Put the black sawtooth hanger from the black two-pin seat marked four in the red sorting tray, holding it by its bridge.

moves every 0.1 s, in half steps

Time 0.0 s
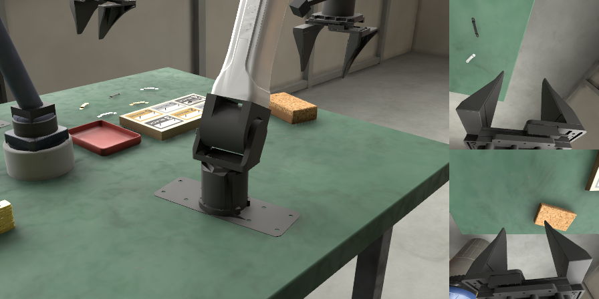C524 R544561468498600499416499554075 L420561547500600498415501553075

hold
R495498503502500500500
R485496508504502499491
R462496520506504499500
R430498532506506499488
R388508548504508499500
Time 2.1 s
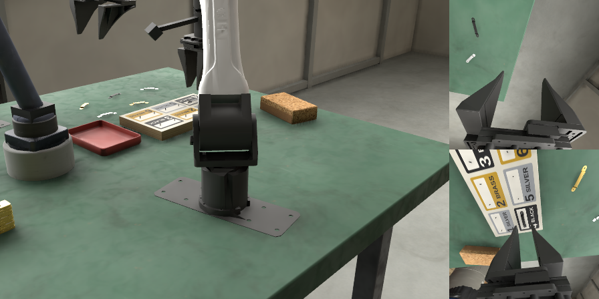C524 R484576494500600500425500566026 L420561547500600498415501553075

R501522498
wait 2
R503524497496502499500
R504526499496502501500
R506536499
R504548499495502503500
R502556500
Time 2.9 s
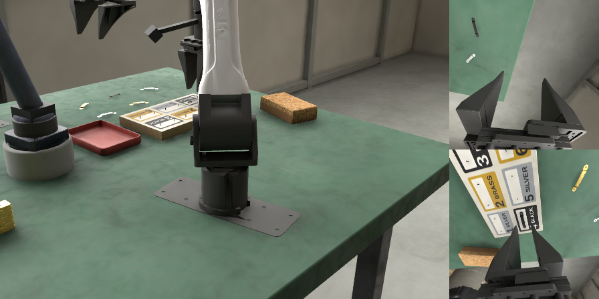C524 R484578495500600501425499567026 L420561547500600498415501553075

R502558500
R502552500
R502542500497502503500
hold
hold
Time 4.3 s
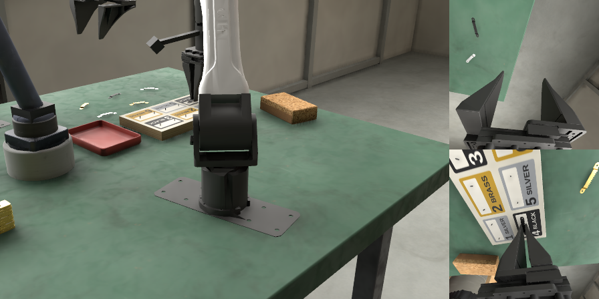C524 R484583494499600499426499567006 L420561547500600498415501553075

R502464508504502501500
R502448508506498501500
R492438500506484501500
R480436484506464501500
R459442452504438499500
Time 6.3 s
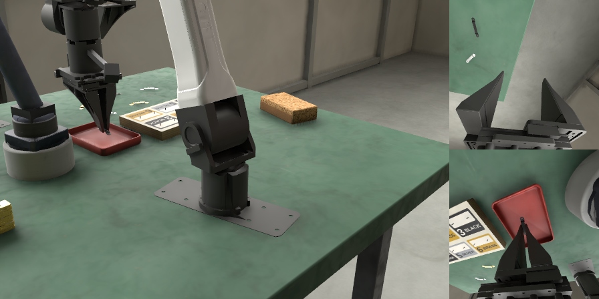C524 R447583451500600500422500438006 L420561547500600498415501553075

hold
hold
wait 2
R503520497499500496500
R503526497499502494500
R505534497
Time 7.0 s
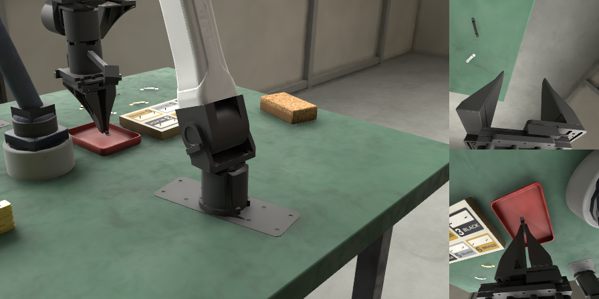C524 R447584451500600501422500438006 L420561547500600498415501553075

R505540495
R505538495501502494500
R505532495
hold
hold
R500500500500500500500
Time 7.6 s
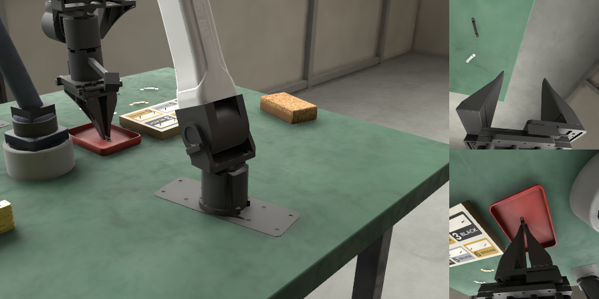C524 R447586451501600500421501438006 L420561547500600498415501553075

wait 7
R500500500
hold
hold
hold
R500500500500500500510
R500500500500500500507
hold
hold
R498498500
R495484503502500500500
R489464507505500503505
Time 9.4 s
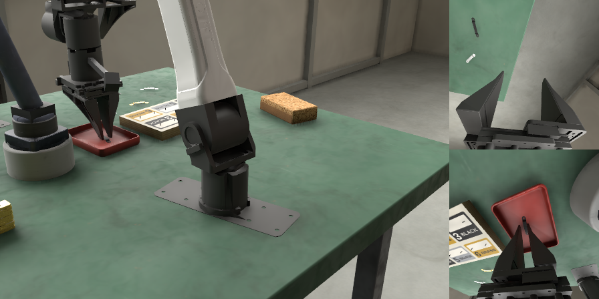C524 R447586451501600500421501438013 L420561547500600498415501553075

R490444509507502502500
R490426509507502504540
R495404503507502504540
R499382496505500503535
R502376493
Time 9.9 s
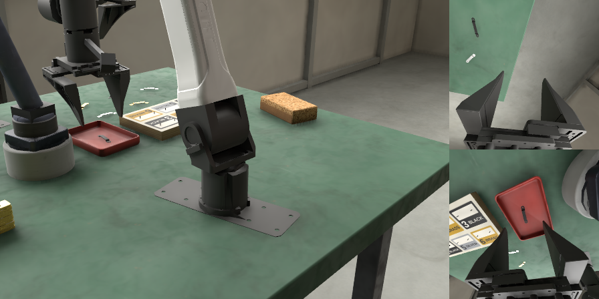C524 R446577453499600502421501439075 L420561547500600498415501553075

R506382490
R511408487
R516436482
R516460482
hold
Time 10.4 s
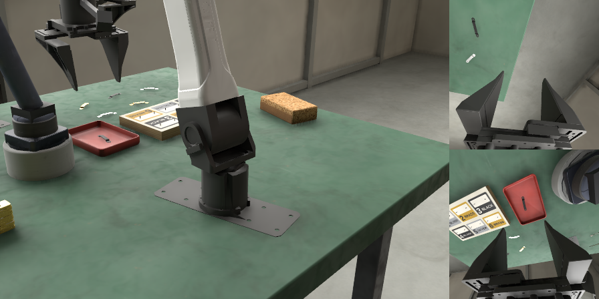C524 R446563452499600503421501439075 L420561547500600498415501553075

hold
hold
R498480500
hold
hold
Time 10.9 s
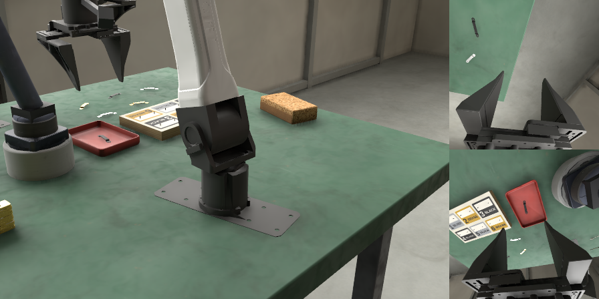C524 R447562451501600501421501438075 L420561547500600498415501553075

hold
hold
hold
hold
hold
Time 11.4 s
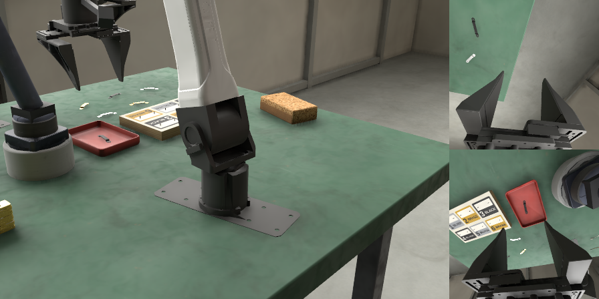C524 R447562451501600501421501438075 L420561547500600498415501553075

done
